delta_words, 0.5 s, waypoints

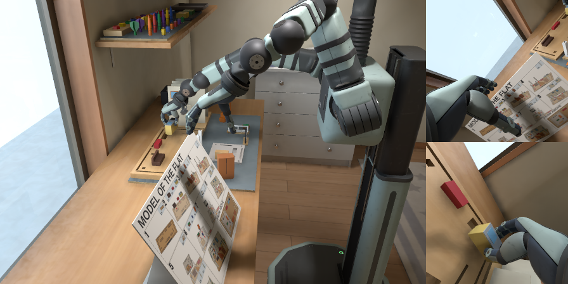R -185 613 1374, 6 97 25, -97 0 24, 24, tips 13 22 104, 20 58 105, 5 58 105, -8 36 47. L -6 353 756, 0 100 0, 99 0 -15, 81, tips 13 10 103, 18 -89 104, 3 -89 105, -11 -90 102. Base. Camera 1458, -1 46 89, 100 1 0

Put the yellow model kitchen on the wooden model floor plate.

R left 30 down 7 near 11 ccw 6 tipleft 1 close 15t501510497i499495499m500495498r500500500 L right 0 tipaway 0 B500500500
